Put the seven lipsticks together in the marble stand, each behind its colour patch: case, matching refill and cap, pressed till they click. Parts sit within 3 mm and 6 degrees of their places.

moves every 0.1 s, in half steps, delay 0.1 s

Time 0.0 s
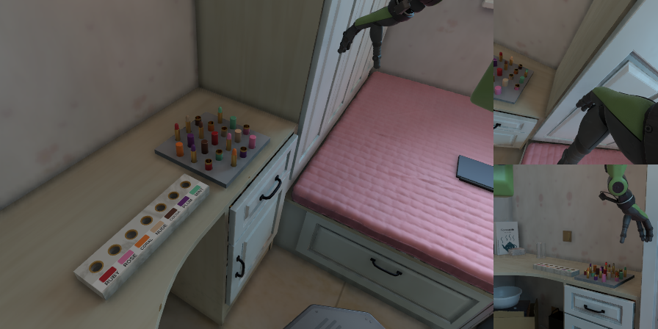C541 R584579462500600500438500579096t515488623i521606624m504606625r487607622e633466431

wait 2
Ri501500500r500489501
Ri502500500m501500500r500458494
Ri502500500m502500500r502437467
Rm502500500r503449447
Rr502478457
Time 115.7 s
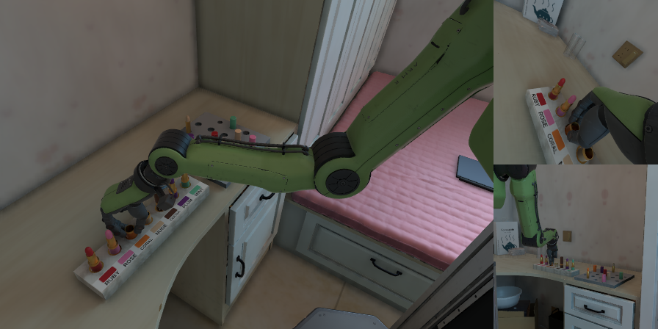C541 R449633351500600500400500495012t515532624i524559626m507560625r490543556e546582351

Rt502510497i499496498m499495498
Rt502511497i499495498
R500502500t501509498i499496499
R500500500t500503500i500499500m500499500
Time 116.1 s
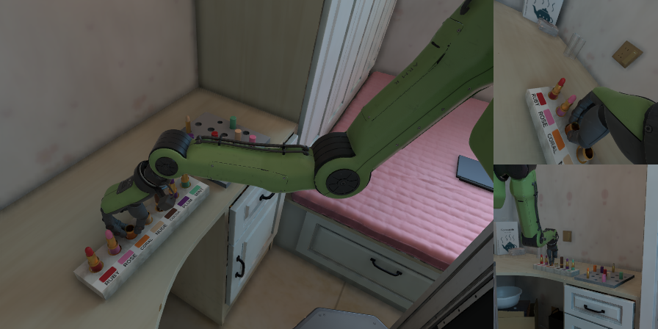C541 R449634351500600500400500495012t515532624i524559625m506560625r490543556e546582351

Rt500499500i500501500m501501500
R500498500t500498500i500502500m501502500
R500494500t500496500i500503500m501503500
R500478500t500496500i500504500m500504500
R502458502t500496500i500506500m500505500r500498504
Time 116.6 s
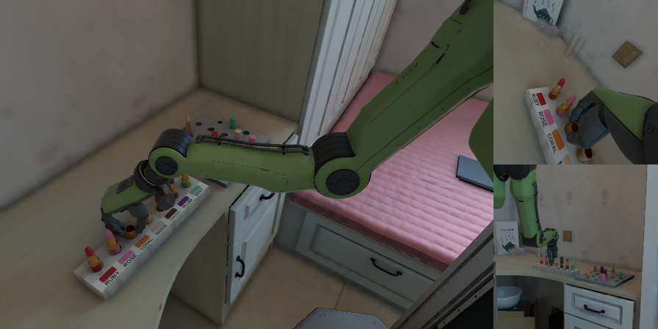C541 R449633351500600500400500495017t515530625i524561626m507562625r490543556e546582351

R512436515500504500500t500499500r500499505
R527424533500508500500r500499505
R548436558500518500500r500499506
R566460576500526500500t500503500i500499500m500499500r500498506
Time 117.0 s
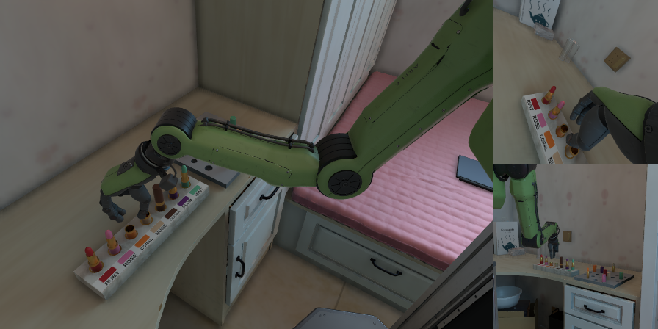C541 R452621354500600500400500498025t515527625i524567626m507567625r490542561e548584352

R578482591500534498500t500507498i499497499m499497499r500499503
R582494596500538498500t500501500i500498500m500498500r500500502
R582500598500540498500i500499500m500499500
R582502598500542498500
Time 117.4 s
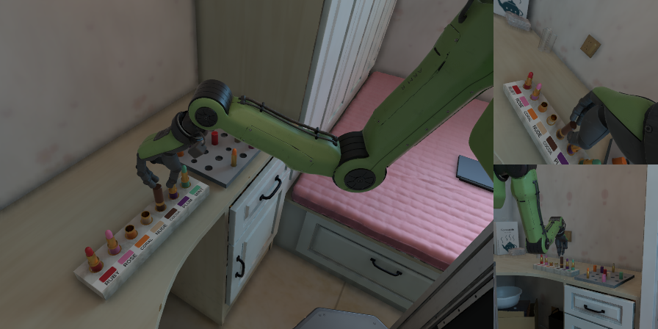C541 R467616372500600500402500520018t515531624i524565625m506565625r490540566e560589362

R582500598500544500500t500499500
R584500598500546500500
R584500600500548498500
R582502598500550498500
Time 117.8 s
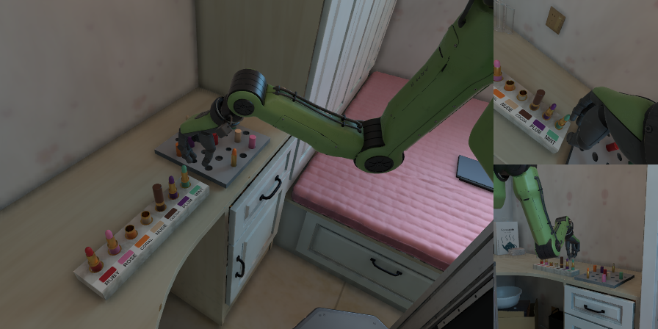C541 R483616391500600499413500549021t515529624i524565625m507565625r490540566e576590378

R576512591500548500500
R567524582500544500500
R548532558500528498500
R527534533
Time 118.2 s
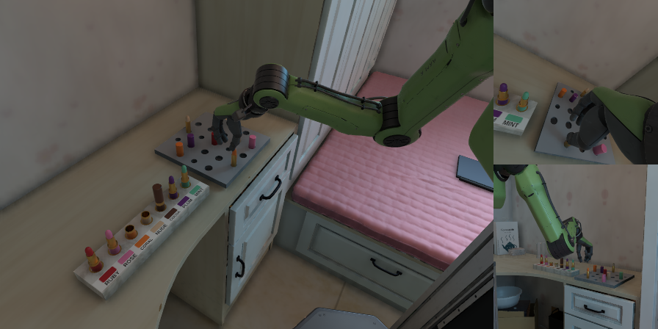C541 R499618410500600499434500575021t515529624i524565625m507565625r490540566e589585393

R511524513
hold
R500500500500500500500
hold
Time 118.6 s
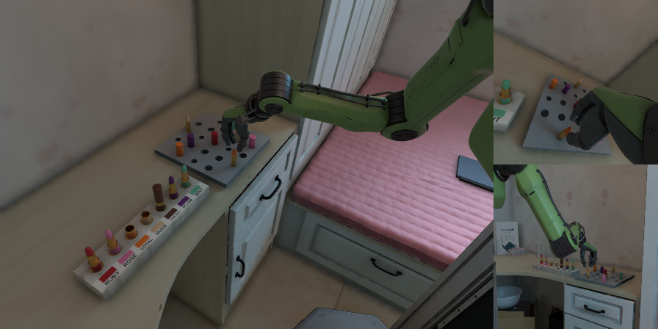C541 R502623414500600500438500578021t515529624i524565625m507565625r490540566e592584395

R500502500
R498516500500494500500
R496534500500490500500t500504500i500496500m500496500
R498542498500488500500t500505500i500495500m500495500
R500540498500490500500i500495500m500495500
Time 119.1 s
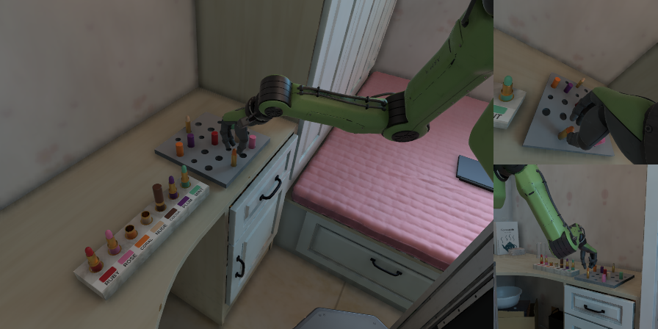C541 R502627414500600500435500576020t515529624i524564625m507564625r490540566e592584394

R500526500t500504500i500495500m500495500
R500512500t500504500i500495500m500495500
Rt500502500i500495500m500495500
Rt500502499i499499499m500499499
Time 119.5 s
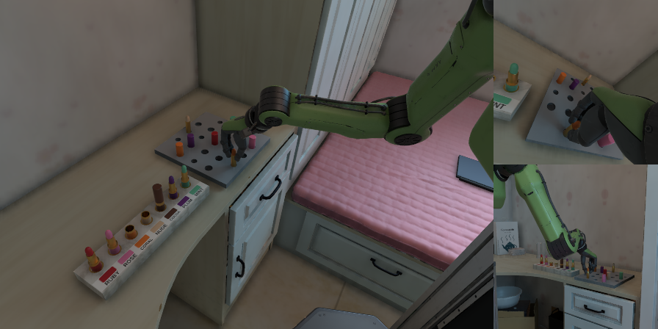C541 R502632414500600500432500573009t515534625i524558626m507558625r490540566e593585393

Rt501507498i499498499m500498499r500500498
Rt501512496i499497498m499497498r500500497
Rt501512496i499495498m499496498
Ri499494498m499494497r500500497
